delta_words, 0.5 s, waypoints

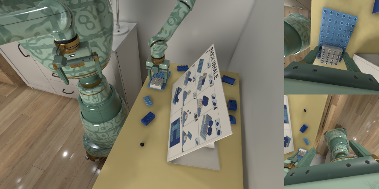R -236 374 436, 0 100 0, -97 0 -26, 110. L 44 614 669, 0 100 -1, 93 -1 -36, 79. Base. Camera 646, -5 74 67, 100 7 0

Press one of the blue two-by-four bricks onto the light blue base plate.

R right 0 L right 57 up 29 away 37 cw 26 close 19 B500500500
